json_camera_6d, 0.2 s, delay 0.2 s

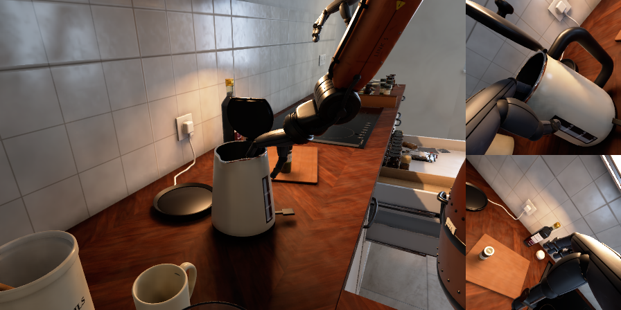R 279 -327 802, 5 93 37, -86 -15 50, 81, tips 13 -10 103, 18 89 104, 3 90 105, -11 90 102. L 72 35 633, -11 90 43, 88 29 -38, 24, tips 12 -21 104, 18 -58 105, 4 -58 105, -11 -58 102. Camera 422, -5 -93 -37
{"right": {"position": [0.279, -0.327, 0.802], "rotation": [-0.516, 0.336, -0.788, -0.855, -0.153, 0.495], "gripper": 0.081, "thumb": [0.013, -0.010, 0.103], "index": [0.018, 0.089, 0.104], "middle": [0.003, 0.090, 0.105], "ring": [-0.011, 0.090, 0.102]}, "left": {"position": [0.072, 0.035, 0.633], "rotation": [0.470, -0.338, 0.815, 0.876, 0.291, -0.385], "gripper": 0.024, "thumb": [0.012, -0.021, 0.104], "index": [0.018, -0.058, 0.105], "middle": [0.004, -0.058, 0.105], "ring": [-0.011, -0.058, 0.102]}}

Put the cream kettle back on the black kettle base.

{"right": {"position": [0.279, -0.327, 0.802], "rotation": [-0.516, 0.336, -0.788, -0.855, -0.153, 0.495], "gripper": 0.081, "thumb": [0.013, -0.010, 0.103], "index": [0.018, 0.089, 0.104], "middle": [0.003, 0.090, 0.105], "ring": [-0.011, 0.090, 0.102]}, "left": {"position": [0.072, 0.044, 0.637], "rotation": [0.470, -0.339, 0.815, 0.876, 0.292, -0.385], "gripper": 0.024, "thumb": [0.012, -0.021, 0.105], "index": [0.018, -0.058, 0.105], "middle": [0.004, -0.058, 0.105], "ring": [-0.011, -0.058, 0.102]}}
